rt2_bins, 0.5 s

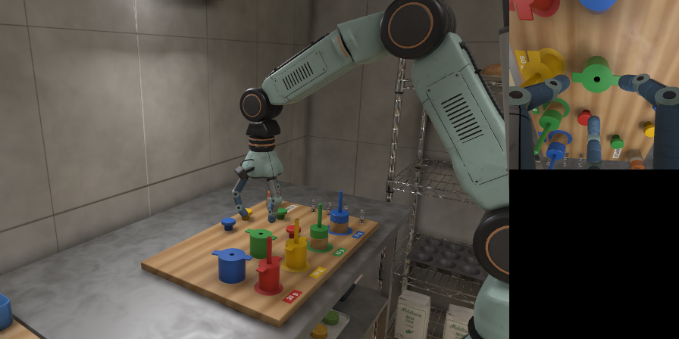R 464 30 134, -2 0 -100, 94 -35 -1, 67, tips 0 -41 147, 36 21 146, -36 20 147. Base. Camera -92 721 477, 62 -74 -26, -76 -64 0

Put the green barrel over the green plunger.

0 131 128 108 127 128 117 135 128 128 128 128 128 128 128 128 128 128 128 128
